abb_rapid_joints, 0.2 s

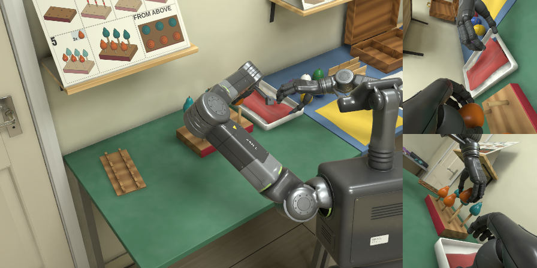R joints 111 30 -96 76 156 -33 -69, 644 32 96, 15 56 -82, 17 80 58, 62, tips 15 8 124, 21 85 125, 4 85 125, -13 86 121, -27 88 109. L joints -22 139 46 101 93 -43 -1, 632 228 161, 38 37 -85, -66 75 3, 41, tips 16 -18 124, 21 -73 125, 4 -75 126, -13 -68 122, -28 -70 109. Torso joints 111. Base. Camera -673 643 1083, 77 -16 -62, -21 -98 0
T_ROB_R: MoveAbsJ [111.0,29.6,-96.1,75.9,156.2,-33.5,-69.0], vmax, fine, tool0;
T_ROB_R: g_MoveTo 62.1;
T_ROB_R: Set_thumb [15.4,8.0,124.5];
T_ROB_R: Set_index [21.3,85.2,125.4];
T_ROB_R: Set_middle [3.7,85.1,125.5];
T_ROB_R: Set_ring [-12.5,85.6,121.4];
T_ROB_R: Set_little [-27.2,88.0,109.0];
T_ROB_L: MoveAbsJ [-21.9,138.7,45.9,101.3,92.9,-42.6,-1.3], vmax, fine, tool0;
T_ROB_L: g_MoveTo 41.3;
T_ROB_L: Set_thumb [15.6,-17.8,124.1];
T_ROB_L: Set_index [21.1,-73.4,125.3];
T_ROB_L: Set_middle [3.8,-74.8,125.5];
T_ROB_L: Set_ring [-12.7,-68.4,121.6];
T_ROB_L: Set_little [-27.8,-70.2,109.0];
Set_torso [111.1];
Set_base [0.0,0.0,0.0];

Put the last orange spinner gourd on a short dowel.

T_ROB_R: g_MoveTo 62.7;
T_ROB_R: Set_thumb [15.4,7.2,124.4];
T_ROB_R: Set_index [21.3,85.3,125.5];
T_ROB_R: Set_middle [3.7,85.3,125.5];
T_ROB_L: MoveAbsJ [-26.6,139.2,49.2,100.9,88.1,-43.1,2.1], vmax, fine, tool0;
T_ROB_L: g_MoveTo 26.7;
T_ROB_L: Set_thumb [14.7,-28.9,123.1];
T_ROB_L: Set_index [20.9,-67.5,124.4];
T_ROB_L: Set_middle [4.7,-68.9,124.5];
T_ROB_L: Set_ring [-12.7,-68.6,121.6];
T_ROB_L: Set_little [-27.7,-70.1,109.0];
Set_base [-0.1,-0.1,0.0];
